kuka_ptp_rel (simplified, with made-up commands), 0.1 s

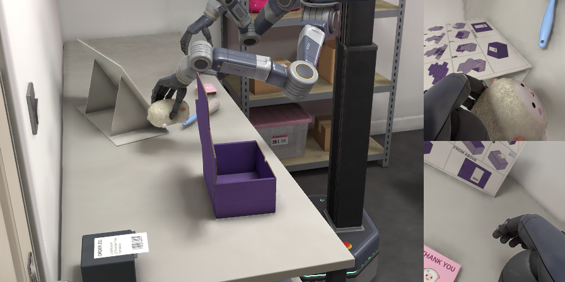R joints 48 54 -59 119 40 -101 32, 463 -180 166, 0 0 -100, 99 14 0, 85, tips 15 -3 125, 21 97 126, 4 97 125, -13 98 121, -28 98 106. L joints 60 68 -62 69 87 -73 -80, 597 370 129, 38 15 -91, -36 93 0, 54, tips 16 -12 125, 21 -80 126, 4 -81 125, -12 -78 122, -28 -77 110. Torso joints 558. Base. Camera 587 2074 792, -7 -91 -41, -100 9 -3

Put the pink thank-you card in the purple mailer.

R: PTP_REL {A1 -0.04, A2 0.05, A3 0.05, A4 -0.03, A5 0.04, A6 -0.03, A7 0.01}
L: PTP_REL {A1 3.41, A2 -0.81, A3 0.09, A4 4.48, A5 0.68, A6 -2.14, A7 0.53}
L: GRIP(36.4)
L: SET_thumb({thumb_x 0.0, thumb_y -4.2, thumb_z -1.0})
L: SET_index({index_x 0.0, index_y 3.0, index_z -0.7})
L: SET_middle({middle_x -0.1, middle_y 1.0, middle_z -0.3})
